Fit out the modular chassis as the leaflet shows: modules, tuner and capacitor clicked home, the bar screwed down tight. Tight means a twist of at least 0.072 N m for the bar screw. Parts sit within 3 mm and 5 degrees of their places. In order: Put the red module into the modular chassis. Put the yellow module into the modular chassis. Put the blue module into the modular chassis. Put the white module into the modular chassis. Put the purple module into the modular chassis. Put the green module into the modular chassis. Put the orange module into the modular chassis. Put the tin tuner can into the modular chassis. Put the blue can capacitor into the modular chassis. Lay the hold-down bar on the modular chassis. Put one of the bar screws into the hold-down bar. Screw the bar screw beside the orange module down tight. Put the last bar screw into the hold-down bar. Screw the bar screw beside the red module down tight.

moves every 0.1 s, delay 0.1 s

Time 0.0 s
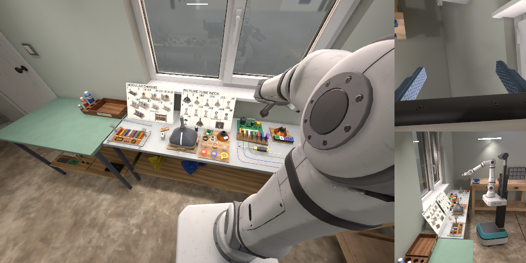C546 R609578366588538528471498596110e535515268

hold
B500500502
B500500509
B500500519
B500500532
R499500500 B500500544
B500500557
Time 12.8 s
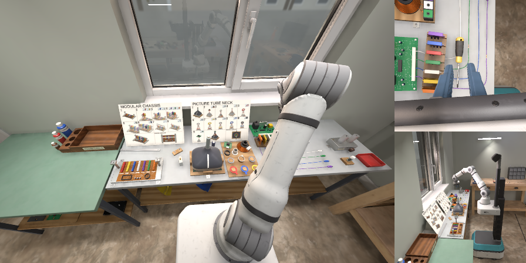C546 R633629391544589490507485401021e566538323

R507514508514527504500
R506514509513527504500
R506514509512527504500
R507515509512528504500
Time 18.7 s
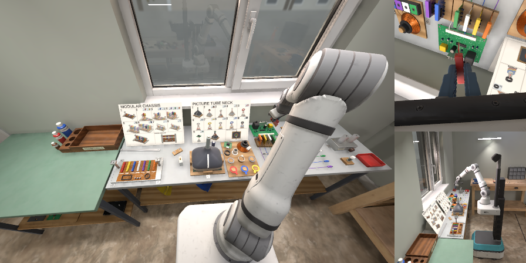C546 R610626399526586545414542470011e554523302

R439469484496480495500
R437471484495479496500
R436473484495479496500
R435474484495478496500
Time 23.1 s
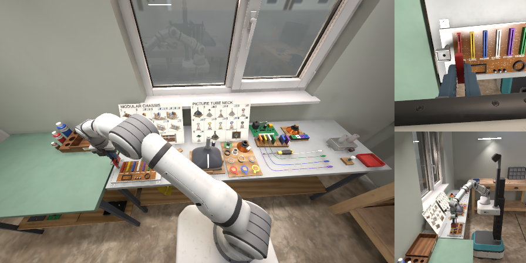C546 R384663353501600502600499507011e458568310

R500522501
R500513500
hold
hold
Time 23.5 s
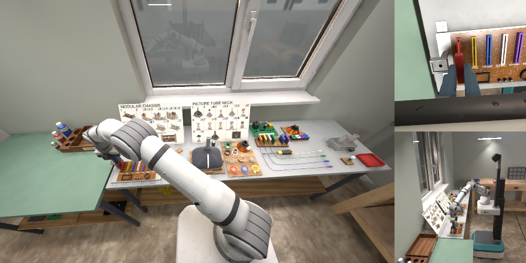C546 R384671353501600502600499507011e457571311

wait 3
R501501501
R500502502499501500500
R500503502
R500503501
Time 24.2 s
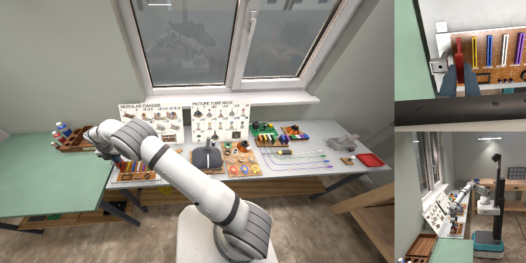C546 R384671354501600502600499506011e457571311

R500504500
R500505500
R500506500
R500505500
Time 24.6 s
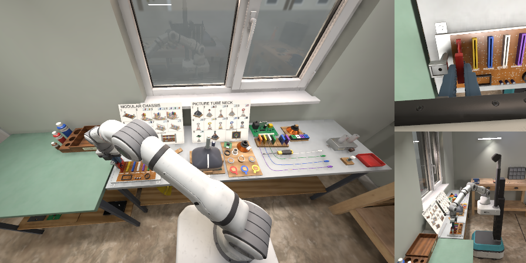C546 R384673354501600501600499506011e456572312

R500507500
R500508500
R500509500
R501510500
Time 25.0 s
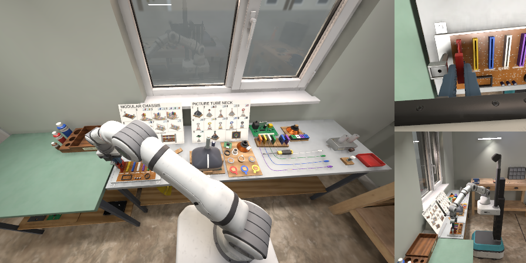C546 R384674354501600502600499506011e456573312

R500512500
R500514500
R501512500
R499501501
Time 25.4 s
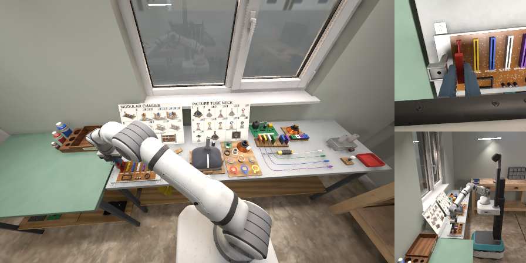C546 R383676354500600502600500506011e455574312

R500501500
hold
hold
hold
